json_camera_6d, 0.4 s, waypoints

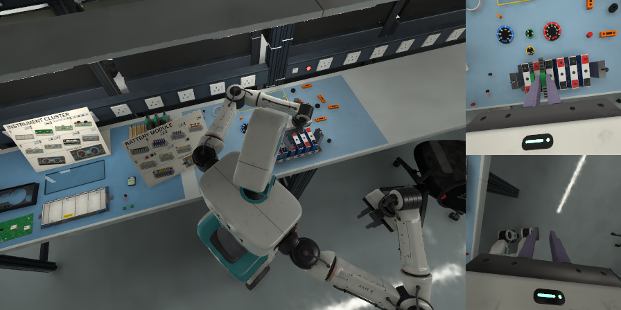R 500 248 922, 4 48 88, 49 76 -43, 33. L 290 -113 1270, -4 25 97, 96 -25 11, 14. Base. Camera 2004, -3 -48 -87
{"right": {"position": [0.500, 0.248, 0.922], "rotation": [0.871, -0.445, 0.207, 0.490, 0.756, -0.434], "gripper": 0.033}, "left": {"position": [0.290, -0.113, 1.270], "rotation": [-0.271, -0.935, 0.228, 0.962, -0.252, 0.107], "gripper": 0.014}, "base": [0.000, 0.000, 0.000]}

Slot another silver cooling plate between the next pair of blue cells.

{"right": {"position": [0.500, 0.248, 0.922], "rotation": [0.871, -0.445, 0.207, 0.489, 0.756, -0.434], "gripper": 0.033}, "left": {"position": [0.291, -0.091, 1.310], "rotation": [-0.271, -0.935, 0.229, 0.962, -0.252, 0.106], "gripper": 0.006}, "base": [0.000, 0.000, 0.000]}
